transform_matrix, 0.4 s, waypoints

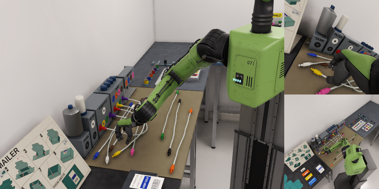R 311 -468 930, 9 -12 -99, 11 -99 12, 26, tips 15 26 124, 24 68 126, 6 67 125, -10 40 66. Base. Camera 996 495 1720, -58 -69 -43, -74 66 -6
matrix: 0.991 0.106 0.086 0.311 0.116 -0.987 -0.115 -0.468 0.073 0.124 -0.990 0.930; gripper: 0.026; thumb: 0.015 0.026 0.124; index: 0.024 0.068 0.126; middle: 0.006 0.067 0.125; ring: -0.010 0.040 0.066
base: 0.000 0.000 0.000

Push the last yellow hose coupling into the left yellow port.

matrix: 0.990 0.111 0.086 0.336 0.120 -0.986 -0.114 -0.477 0.072 0.123 -0.990 0.900; gripper: 0.019; thumb: 0.015 0.030 0.124; index: 0.024 0.065 0.126; middle: 0.006 0.066 0.125; ring: -0.010 0.040 0.065
